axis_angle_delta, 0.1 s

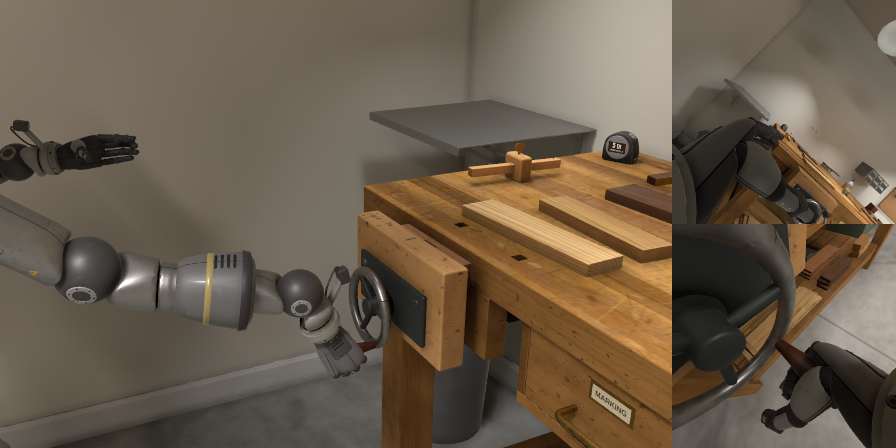R 813 -179 695, 34 67 -67, 35 -74 -57, 4, tips 12 8 104, 24 17 61, 6 34 56, -9 32 50, -19 31 47. L 508 228 1003, 47 -88 4, -87 -47 -13, 81, tips 13 10 103, 18 -89 104, 3 -89 105, -11 -90 102, -24 -88 86. Camera 365 -1137 1335, 38 86 -35, 91 -41 -1

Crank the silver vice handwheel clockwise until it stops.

right position: -1.3 -0.3 0.7; rotation: -0.83 -0.30 -0.46 0.7; gripper: 2.5; thumb: 0.0 -1.0 0.0; index: -0.8 3.3 3.9; middle: -0.2 1.4 3.6; ring: -0.1 0.9 3.7; little: 0.0 0.7 3.4
left position: -0.2 0.0 0.1; rotation: -0.19 -0.98 0.07 0.1
